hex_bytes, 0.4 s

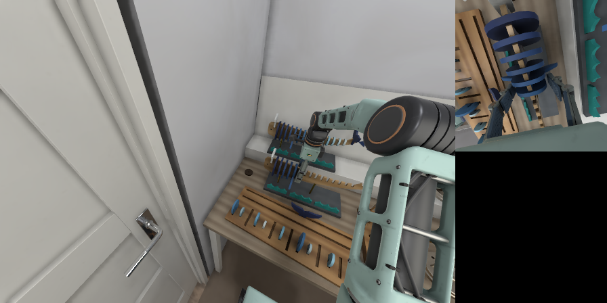R 344 566 515, 0 100 1, 45 -1 89, 80. Base. Camera 698, 0 64 76, 100 0 0

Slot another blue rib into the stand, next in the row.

7E57575258008008006AF800800800
